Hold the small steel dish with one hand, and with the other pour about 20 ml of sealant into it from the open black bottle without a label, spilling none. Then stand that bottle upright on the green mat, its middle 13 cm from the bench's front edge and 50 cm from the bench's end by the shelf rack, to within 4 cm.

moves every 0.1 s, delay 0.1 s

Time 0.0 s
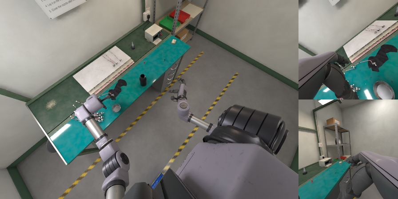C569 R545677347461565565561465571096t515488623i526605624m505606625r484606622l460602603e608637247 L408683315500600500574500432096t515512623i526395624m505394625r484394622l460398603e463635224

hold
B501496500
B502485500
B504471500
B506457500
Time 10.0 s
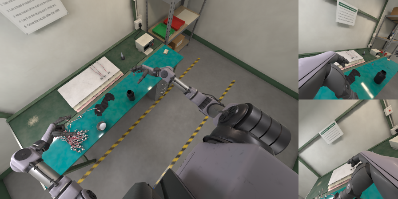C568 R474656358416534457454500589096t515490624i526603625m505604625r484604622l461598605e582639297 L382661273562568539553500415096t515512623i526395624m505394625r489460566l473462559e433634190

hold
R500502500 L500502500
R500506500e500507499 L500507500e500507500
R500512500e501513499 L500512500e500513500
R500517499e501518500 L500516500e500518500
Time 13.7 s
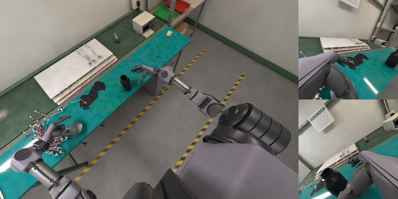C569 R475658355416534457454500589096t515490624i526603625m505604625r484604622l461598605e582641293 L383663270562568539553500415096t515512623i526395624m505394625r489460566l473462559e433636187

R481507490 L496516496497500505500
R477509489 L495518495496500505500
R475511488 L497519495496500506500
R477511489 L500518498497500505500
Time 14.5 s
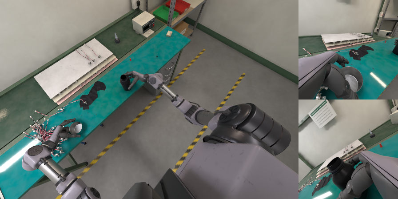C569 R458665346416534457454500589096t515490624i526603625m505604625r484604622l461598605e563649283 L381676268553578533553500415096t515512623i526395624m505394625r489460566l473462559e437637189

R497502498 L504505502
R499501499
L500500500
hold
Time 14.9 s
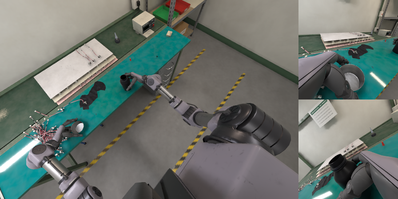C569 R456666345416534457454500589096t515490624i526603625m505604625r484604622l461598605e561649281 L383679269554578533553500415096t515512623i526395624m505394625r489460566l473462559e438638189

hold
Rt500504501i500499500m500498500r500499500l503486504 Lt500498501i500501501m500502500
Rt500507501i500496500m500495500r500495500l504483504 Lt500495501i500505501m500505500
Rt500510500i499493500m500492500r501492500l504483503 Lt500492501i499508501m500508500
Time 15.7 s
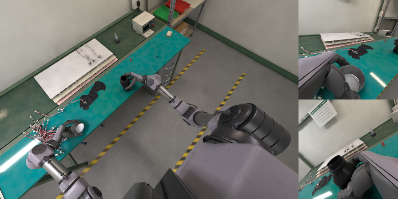C569 R456666345416534457454500589073t515504625i525592626m505592625r485592622l465578609e561649281 L383678269553578533553500415080t515501625i525406627m505406625r489460566l473462559e438638189

Rt500498500i499490500m500489500r501489500l500502500 Lt500489500m500511500
Ri499489500m500501500r500498500 Lt500496500i500503501m500501500
Rt500501500i500501500m500500499l500502500 Lt500488500i499508502m500505499r500499498l500500498
Rt501514500i500501500m500500499r500499500 Lt501480499i499512502m500509498r500500497
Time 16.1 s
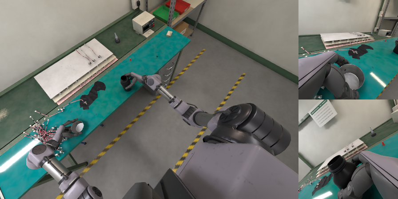C569 R456666345416534457454500589063t515503624i523580626m505582626r486582622l465582610e561649282 L383678269553578533553500415075t515495624i526398625m505412626r489460566l473462559e438638189

Rt501524498i500497499m500495499 Lt501478498i499510501m500512498r500500497l500500497
Rt501524498i499489499m500494500r500497500 Lt501478498m500514498r500500497
Rt500521498i499488499m500493500r500496499 Lt501478498m500515498r500500497l500500498
Rt500521498i499486499m500491499 Lr500500497l500500498
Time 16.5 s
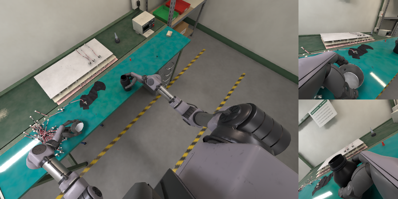C569 R456666345416534457454500589058t516509624i524582625m505584625r486583622l464583610e561649282 L383678269553578533553500415069t515492624i525406627m505411625r489460562l473462556e438638189

Lr500500497l500500498
Rr500496500
Lr500499498l500499498
R500497500 L501498501
R500492500 L501496502
R499485500 L502493503i500505501r500499499l500499498
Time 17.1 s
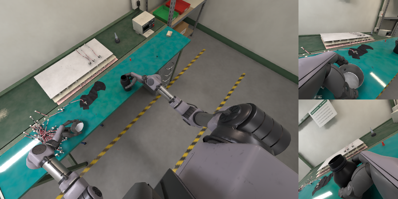C569 R456666345416534457454500589058t515509624i524581626m505583625r486583622l464583610e561649281 L383678269553578533553500415069t515492624i525406627m505411625r488459558l473461553e438638189

R498480500501500500500 L503490505
R493478498503498501500 L505488508
R487478496506496501500 L508488512r500499499l500499499
R479482493509494501500 L511489516
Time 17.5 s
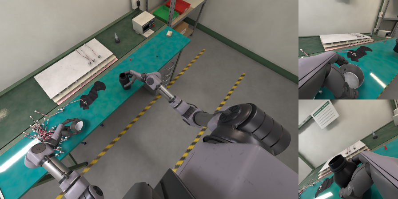C569 R455658345417535457454498589058t514509624i524580626m505583625r486583622l464583610e560649282 L384674271553578533553500415069t515492624i525405627m505411625r488458557l472460551e439639190

R473487490511492501500 L514491520
R468492488513491502500 L516494523
R464494487515490502500t503522498 L518496525
R463496487516490502500 L518497526
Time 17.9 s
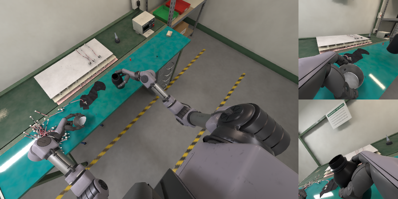C569 R443653340421541454444483581058t514509624i524580626m505583625r486583622l464583610e549648282 L390670279553578533553500415069t515492624i525405627m505411625r488457556l472460550e443640196

R463496487516490501500 L518497526
R464496487515490501500t501524497i499489498r500497500 L519497525
R464495487515490502500 L519497525
R464495487516490502500 L518497526
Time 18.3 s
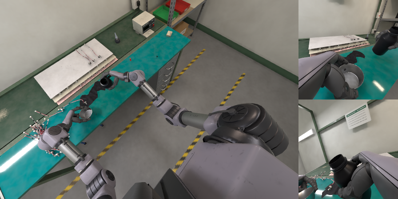C569 R427651334427550453433464565058t515509624i524581626m505583625r486583622l464583610e534645282 L398669290553578533553500415069t515492624i525405627m505411625r488457556l472460550e450639205

R465495486516490501500 L518496525
R466496487516490501500 L516496523
R469497488515491502500 L514498520
R476498490515493503500 L511499515i501505500
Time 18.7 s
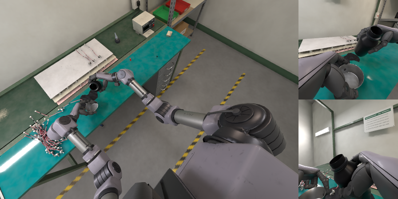C569 R412650328433559455426449543058t515509624i524581625m505583625r486583622l464583610e520638284 L406668301553578533553500415069t515492624i525405627m505411625r488457556l472460550e456638214

R482499492516495503500 L508499510
R490500495515497504500 L504499505
R495501496515499505500 Li501503501
R499502497515500506500
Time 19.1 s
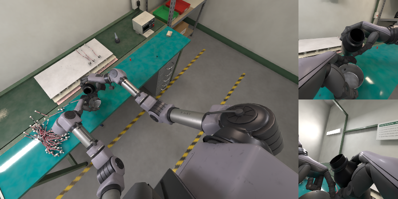C569 R403650325434565464426438524058t515509624i524581625m505583625r486583622l464583610e513634284 L410667306553578533553500415069t515492624i525406626m505411625r488457556l472460550e458637218

R500502498514500506500 L500500500
R501502499514500505500 Lt500479498i501505501
R501500499514500505500
R500499499513500506500
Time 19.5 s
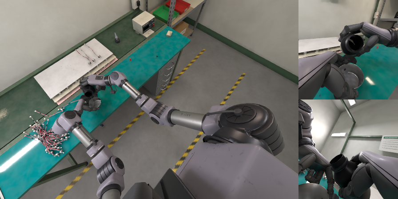C569 R403651324428566478431428509058t515509624i524581625m505583625r486583622l464583610e514636281 L410667306553578533553500415069t515492624i525405627m505411625r488457556l472460550e458637218

R500500499512500505500
R501500500510500504500 Lt502479498i501505500
R500499500508500504500 Li501505500
R500499500506500503500 Li501504500
